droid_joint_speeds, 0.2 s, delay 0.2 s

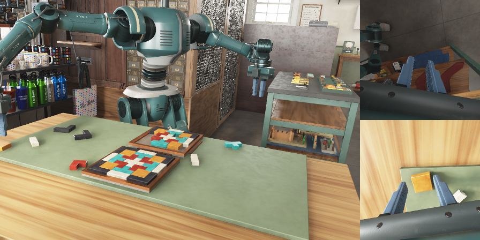R joints 46 99 -92 57 -55 57 -92, 174 -758 56, 1 -1 -100, -63 78 -2, 50. L joints 60 51 -60 110 -106 101 -38, 433 239 144, 0 1 -100, 100 0 0, 24. Torso joints 440. Base. Camera 1212 -902 403, -72 63 -29, 65 76 5

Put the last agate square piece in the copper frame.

[0.00, -0.01, -0.02, -0.01, 0.02, -0.01, -0.01, 0.55, 0.00, 0.00, 0.00, 0.00, 0.00, 0.00, 0.00, 0.78, 0.000, 0.000, 0.000, 0.00]
